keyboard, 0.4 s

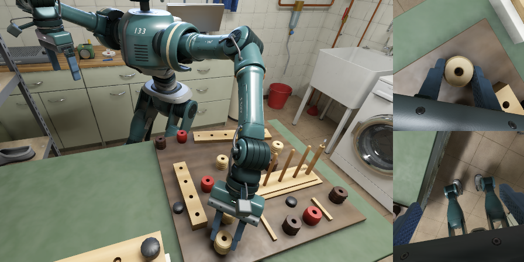R -413 276 649, 0 100 0, -81 0 58, 110. L 84 480 222, -20 89 -41, -90 0 44, 38. Base. Camera 544, 3 61 79, 100 -4 0

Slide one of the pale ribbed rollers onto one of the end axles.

L> d24 r64 w43 q13 x10
